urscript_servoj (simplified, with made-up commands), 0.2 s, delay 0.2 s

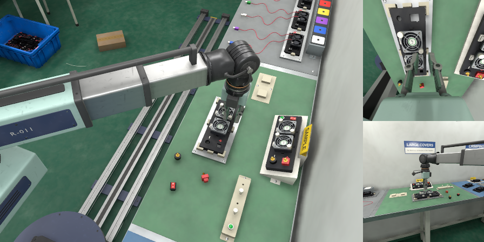R joints 49 91 124 124 0 -89 131, 516 -539 73, 2 -2 -100, 0 -100 2, 24. Torso joints 601. Base. Camera -75 -612 796, 56 23 -79, 37 -93 0
servoj([0.8591, 1.5830, 0.124, 0.124, 0.0019, -1.5580, 2.2797])
rq_move(192)
set_torso([0.601])
set_base([0.000, 0.000, 0.0000])

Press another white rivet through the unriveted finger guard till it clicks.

servoj([1.0212, 1.5885, 0.113, 0.113, 0.0046, -1.5767, 2.1177])
